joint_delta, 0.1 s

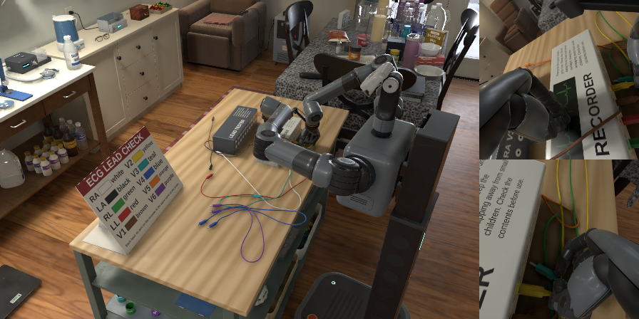R joints 100 91 -122 113 -101 63 -31, 466 -330 15, 27 33 -91, -15 -91 -38, 0, tips 19 35 106, 25 56 107, 6 44 70, -13 40 62. L joints 90 16 -81 75 78 -47 23, 576 -229 100, -1 -1 -100, -50 87 0, 0, tips 14 -44 122, 24 -49 124, 6 -51 124, -13 -52 121. Torso joints 571. Base. Camera -229 1270 1129, 45 -69 -57, -84 -55 0

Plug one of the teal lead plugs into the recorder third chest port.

R497479498496475514525500t499500501i500501500m500500499r500500500 L492490492486503502492500t505484494i499510496m500506498r500500500 T499 B500500500
